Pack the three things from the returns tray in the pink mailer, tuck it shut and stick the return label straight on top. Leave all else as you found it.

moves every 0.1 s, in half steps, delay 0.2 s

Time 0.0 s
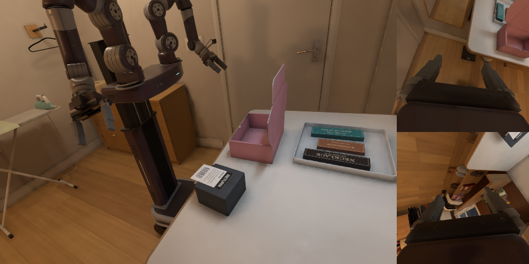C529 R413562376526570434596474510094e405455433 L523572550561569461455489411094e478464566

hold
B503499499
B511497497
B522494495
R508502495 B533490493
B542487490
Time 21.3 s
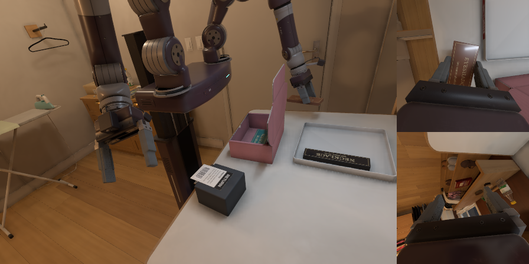C529 R455562327518570431597474498094e454455385 L607604467526592472426500432055e569485487

L420488542501536502500
L415490526501536502500
L415490505503538501500
L414490484501538502500
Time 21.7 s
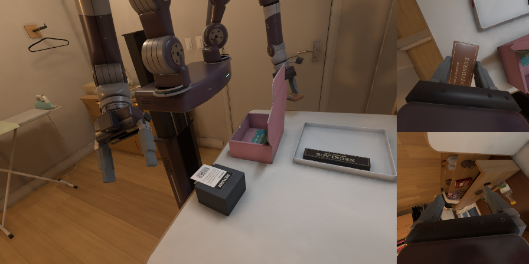C529 R455562327518570431597474498094e454456385 L591601479517592466411500455055e566479498

L415490464501536502500
L419490447500536500500
L423492431498538501500
L426494422498538501500
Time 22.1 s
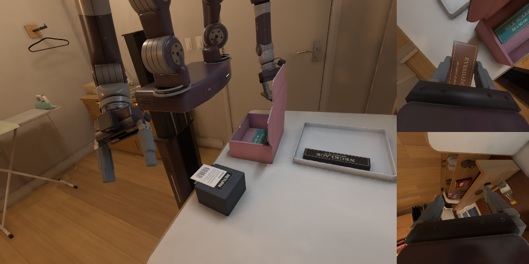C529 R455562327517570431597474498094e454456385 L572599476508593464402501481055e558476497

L432496413498536501500
L438496407497534502500
L444496405497534502500
L447498403497534502500
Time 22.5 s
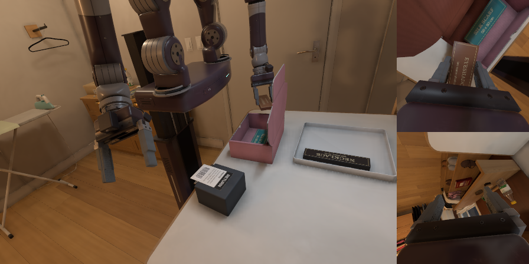C529 R455562327517570431597474498094e454456385 L556598460498593464400501509055e550475484

L451502401497534502500
L455504403498532501500
L463504417498526501500
L473504436496520500500
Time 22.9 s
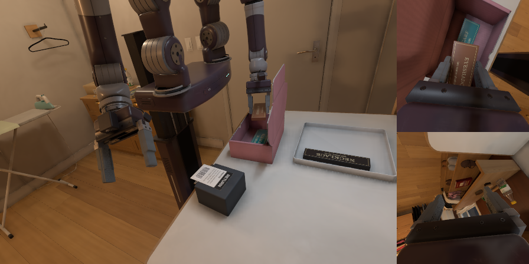C529 R455562327517570431597474498094e454456385 L545598439488593466406500534055e544476467

L487502465496512500500
L496498490498504501500
hold
hold
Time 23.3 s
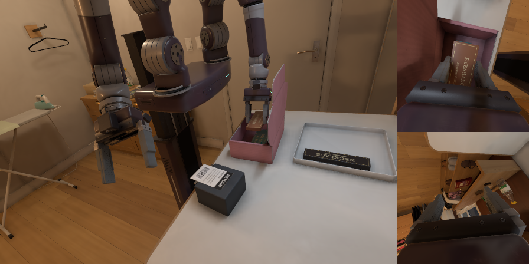C529 R455563327518570431597474498094e454456385 L539599425482593467412500548055e541478457

hold
hold
L501500502
L503500501
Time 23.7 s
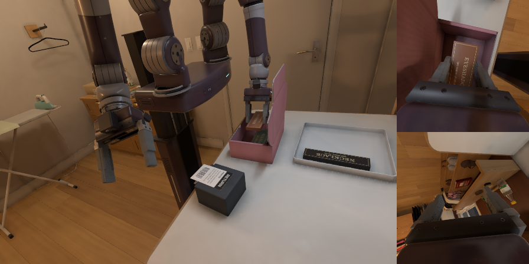C529 R455562327518570431597474498094e454456385 L539599425482593467412500548055e541478457

hold
hold
hold
L499518503
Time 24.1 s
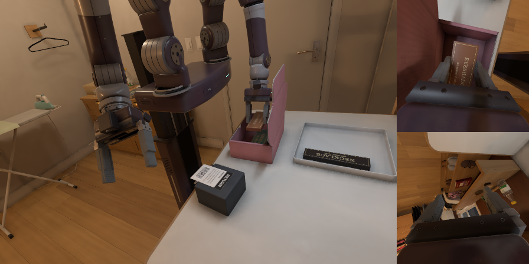C529 R455562327518570431597474498094e454456385 L539599425482593467412500548055e541478456

L501540502
L503556501
L502562503
L502556503
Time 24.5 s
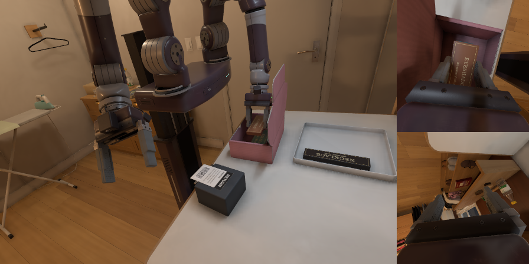C529 R455562327518570431597474498094e454456385 L539606424482593467413500548055e542482455

L501544502e506542491
L499528503e504528491
Re496498493 L499518503500500500517e499510498
Re496496493 Le501508497
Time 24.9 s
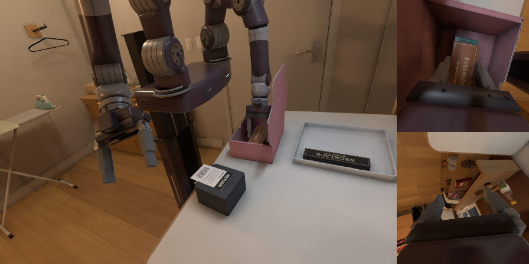C529 R455562327518570431597474498094e454456385 L539617425482593467412500548055e544494453

L501502502
hold
hold
hold
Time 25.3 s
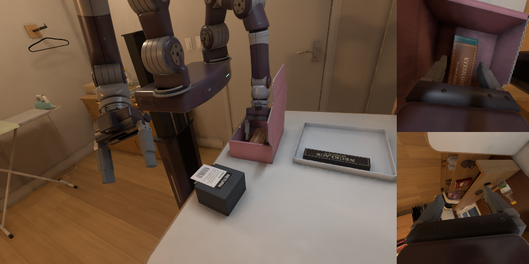C529 R455562327518570431597474498094e454455385 L539619425482593467412500548072e545497452

L500470504
L503440508
L506418517500498500500
L512410530500494500500
L523434559500484500500
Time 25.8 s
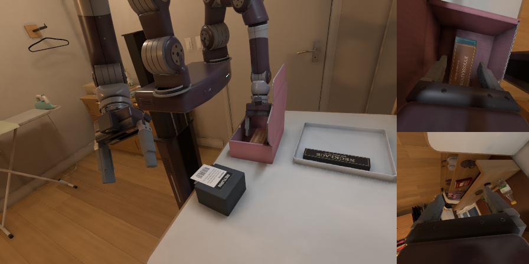C529 R455562327518570431597474498094e454455385 L540613425482593467412500548072e544490454

L534468587503476501500
L543488601503472501500
L550498604503470501500
L556500599502468499500
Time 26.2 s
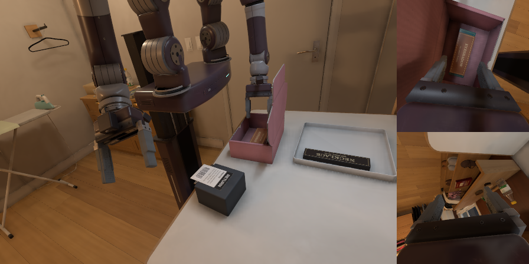C529 R455562327518570431597474498094e454455385 L545598437486593465408501538072e544476466

L565500594502466499496
L575502587504466500500
L584502579504466500500
L593500564504464500500
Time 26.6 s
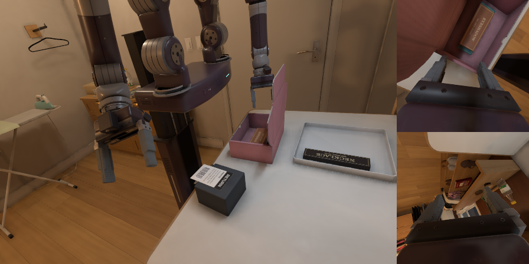C529 R455562327518570431597474498094e454455385 L557598458495592462401501515068e551475483

L601500547503462501500
L604500529502462499500
L605498511502462499500
L601498490502462499500
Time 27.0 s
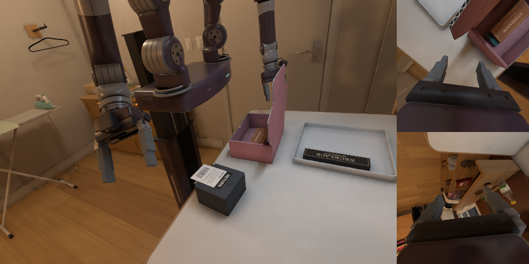C529 R455562327518570431597474498094e454455385 L576598471504593463401499488068e562476493

L592500472502462499500
L580500451502462499500
L568500435502462499500
L551502417499462498500
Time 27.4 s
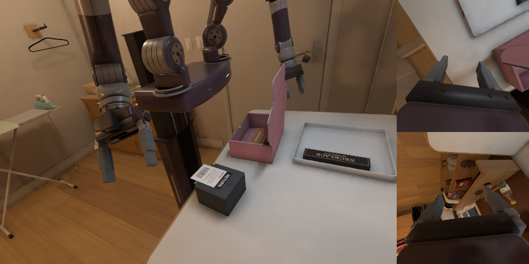C529 R455562327518570431597474498094e454455385 L598598470514593467408499460068e570478491

L533504403499462498500
L512506397500462500500
L499508394500464500500
L486510393499468498500
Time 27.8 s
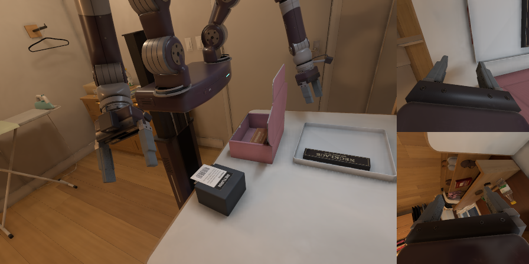C529 R455562327517570431597474498094e454455385 L610600453522594473423500436068e572481476

L478512395499472498500
L472512397498480501500
L468514397498490501500
L466514396497496499500
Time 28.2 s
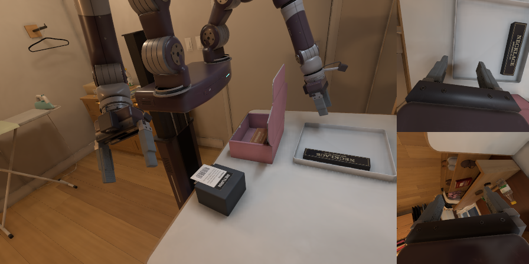C529 R455562327517570431597474498094e454455385 L608602429528594481442501419068e565487459

L465514397497498499500
L461514399
L461514402e469536444
Re498500497 L468510416
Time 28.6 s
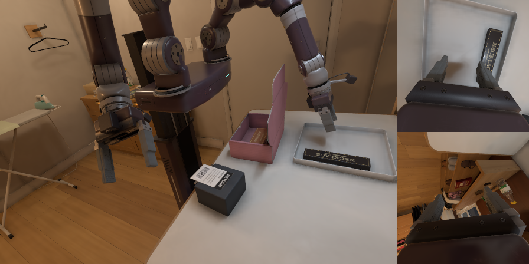C529 R455562327517570431597474498094e454455385 L601606406529594482446501416068e560492444

L475506438
L487504468
L496502493
L499498503498500501500
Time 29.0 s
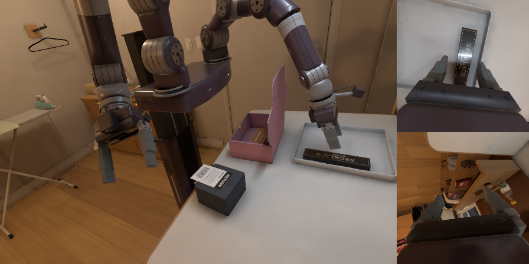C529 R455562327518570431597474498094e454455384 L594609388530594482446501416068e554499433

hold
hold
L511514495500500500493
L523532488500502500491
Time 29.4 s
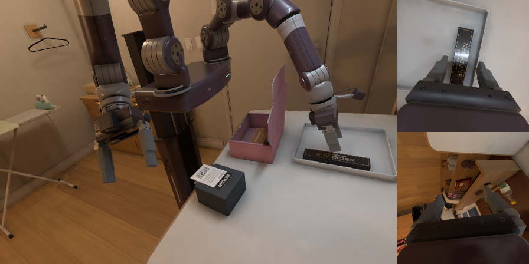C529 R455562327518570431597474498094e454455384 L594609387529594482446500416068e554499433

L524540489
L519542493
L511540498
L504532500
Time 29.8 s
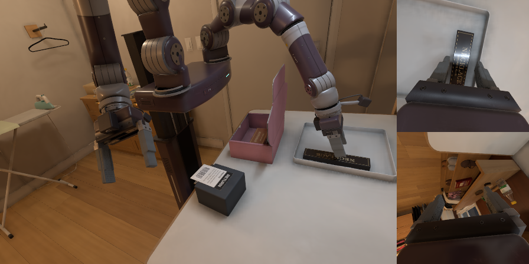C529 R455562327518570431597474498094e454455384 L598615384529594482446500416059e557506431

L501524502
L501520502
L501510502
hold
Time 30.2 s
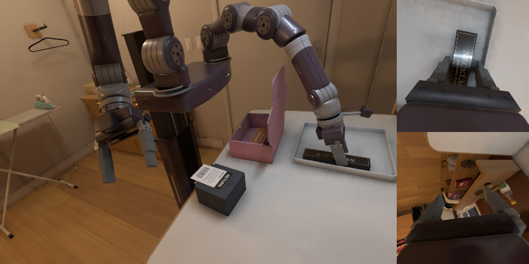C529 R455562327518570431597474498094e454455384 L599623384529594482446500416059e558514430

hold
L499498503500500500460
L499498503500500500460
L499498503500500500460
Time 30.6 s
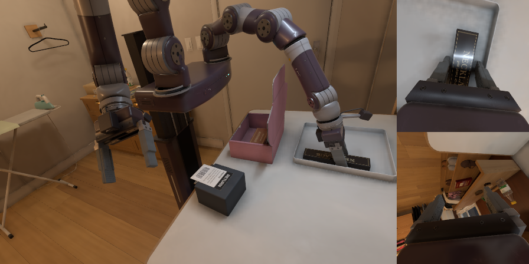C529 R455562327518570431597474498094e454455384 L599625384529594481446500416059e558516430

L498498501500500500490
L499498503500500500490
L499498503500500500490
hold
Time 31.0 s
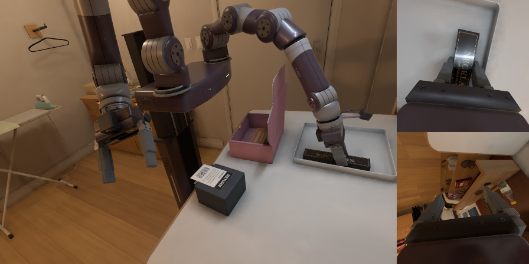C529 R455562327518570431597474498094e454455384 L599625384529594482446500416043e558516430

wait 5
L498498504
hold
hold
hold
L499474503
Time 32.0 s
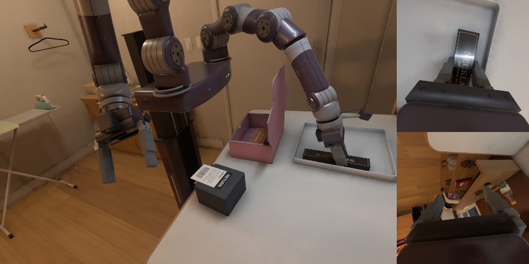C529 R455562327518570431597474498094e454455384 L599625384529594482446500416043e558516430

L501450509
L509440532
L517440560
L524454586
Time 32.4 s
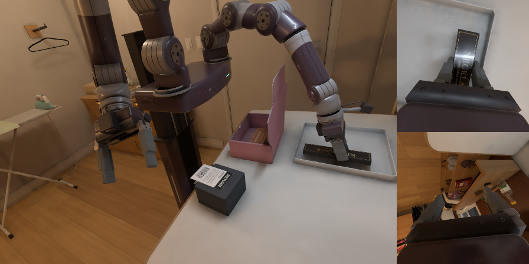C529 R455562327518570431597474498094e454455384 L600618385529594482446500416043e558511431

L530468602500498500500
L530476607
L529476608
L525476610
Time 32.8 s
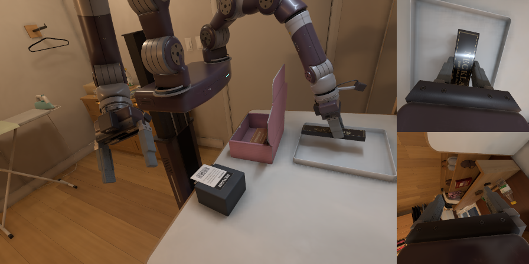C529 R455562327518570431597474498094e454455384 L605609404529594481446500416043e562497441

L522476609
L519478611500502500500
L515478612503504501500
L507480612503512501500
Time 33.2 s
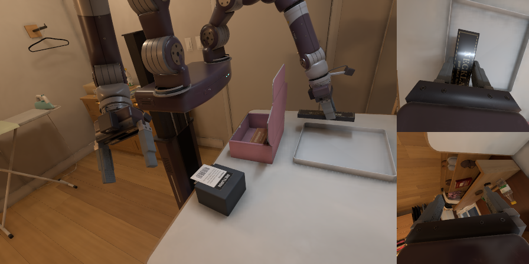C529 R455562327518570431597474498094e454455384 L611604427529594481446499416043e567489455

L497482611502520499500
L486484608502528499500
L474484607503534501500
L460488604501536502500
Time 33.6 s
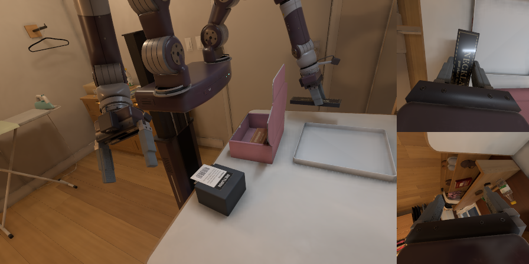C529 R455562327518570431597474498094e454455384 L611600451527594478436500423043e570482471

L445492597501536502500
L432494586503536501500
L422496574503538501500
L413496558501538502500
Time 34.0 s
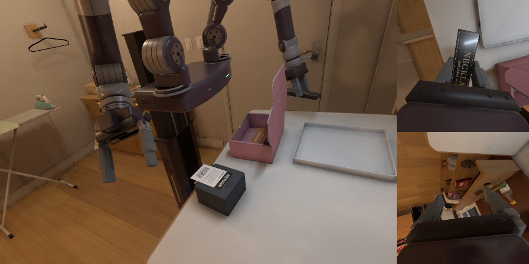C529 R455562327518570431597474498094e454455384 L601597472520594471418500443043e570477489

L410498541501538502500
L408500519501538502500
L407500495501538502500
L410500467501538502500
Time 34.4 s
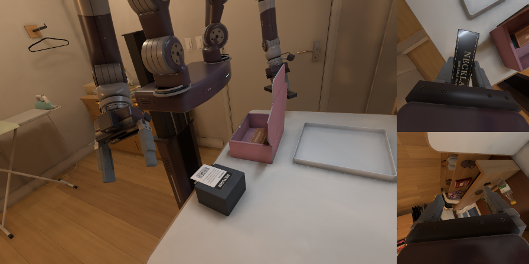C529 R455562327518570431597474498094e454455384 L582596483511594467405501469043e563474500

L416500442501538502500
L424502423498538501500
L433502410498536501500
L440500403498534501500
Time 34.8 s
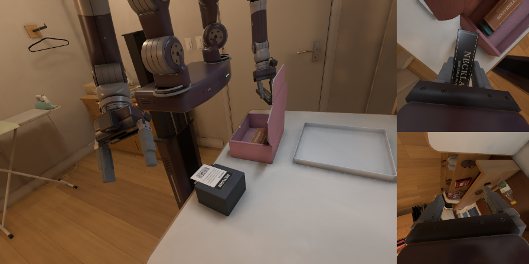C529 R455562327517570431597474498094e454455384 L563596474502594467400501497043e555473496

L445500400497532502500
L449502398497530502500
L451504398496530500500
L456504398496530500500
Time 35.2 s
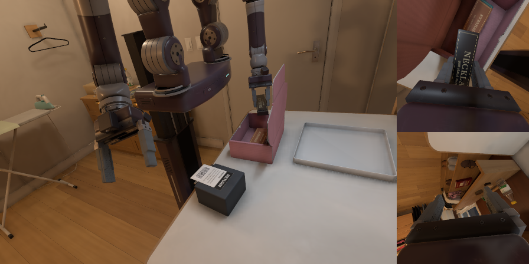C529 R455562327517570431597474498094e454455384 L551597453493594468402500522043e547474479

L459504398497528502500
L466504413497524502500
L474504433498518501500
L485500465498510501500
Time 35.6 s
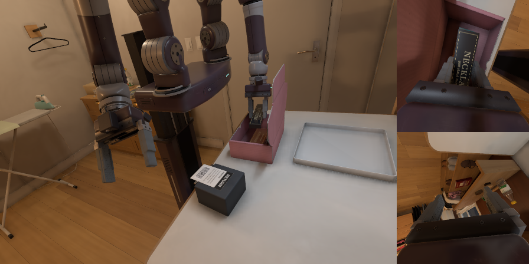C529 R455562327517570431597474498094e454455384 L542599432486594470409500542043e542476463

hold
L500498500
hold
L500502500
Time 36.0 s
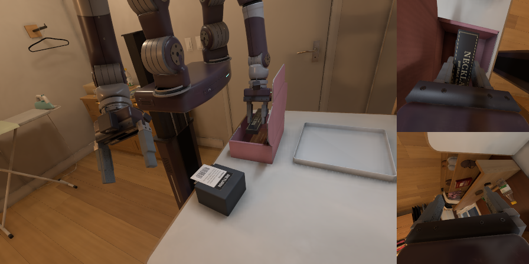C529 R455562327518570431597474498094e454455384 L539599425484594470412500548043e540477456

L500516500
L503532501
L503546501
L501554502
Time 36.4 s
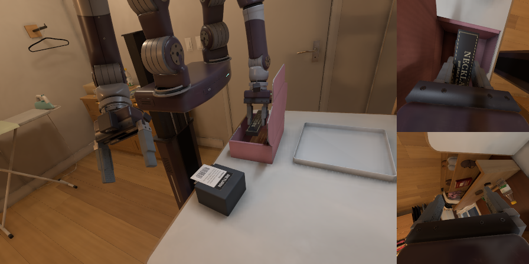C529 R455562327518570431597474498094e454455384 L539602425483594470412500548043e540479455

L503546501
L503532501499500498500
L500522504
L500516504500500500518
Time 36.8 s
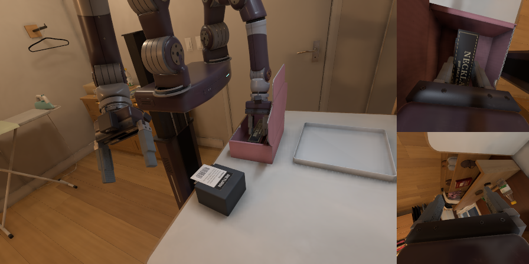C529 R455562327518570431597474498094e454455384 L540613424483594470412500548043e542489453

hold
hold
hold
hold
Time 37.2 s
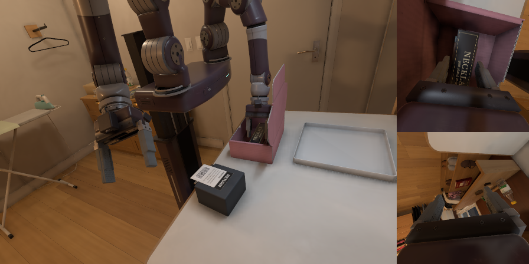C529 R455562327518570431597474498094e454455384 L540616424483594470412500548061e542493452

hold
R495504503506508501496 L502474503
R489512505511516502489 L503444508
R487516509515524502500 L504422514498498501500
R487520513518528503493 L507412522497494502500
R492520517522530500500 L511420540493484504500
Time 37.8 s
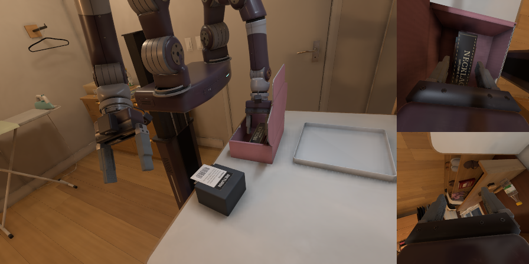C529 R453564327513573433596475491083e455455384 L540610425484594470412500548061e542487454

R498520523522530498493 L516434559490474506460
R506518527522528498500 L521442563487470506460e499452572
R512518530523528495493 L525446562487470506460
R519518533523528492500 L532446561487470506479
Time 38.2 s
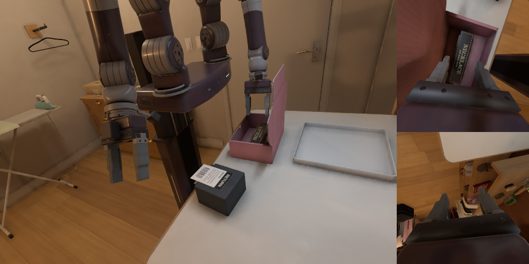C529 R451569330499583444592479466069e459455384 L542592433486592463407501537047e540472467

R526516533522526490493 L537446557486468504500
R534514535523526488500 L542448554487468501500
R541514538524524485493 L546450554487468501500
R548510538523524483500 L551450550487468501500
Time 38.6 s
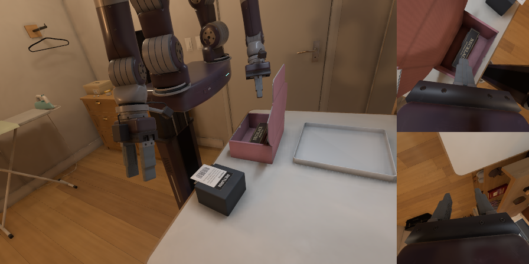C529 R455573337493592461581482444055e464455383 L549580446493586450401500514000e539462482

R555508538523524483493 L558454546486468500500
R563504536521522482500 L566456543485470498500
R569500534522522479494 L571458540485470498500
R573496536521520477500 L575460540486468497500
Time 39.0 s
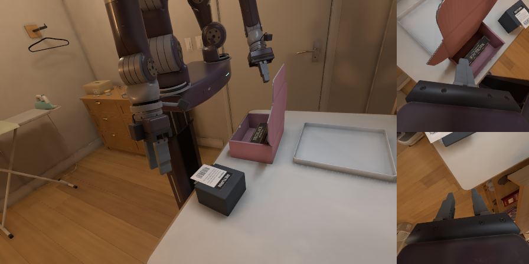C529 R465576346498598478567485427041e467454381 L560569456506580440401500490000e537456493

R576492534520520475493 L574462538488468496500
R579488530520518473500 L564466533488472496500
R581486526519518471494 L548474524491480496500
R583482525517518470500 L527486513496488498500
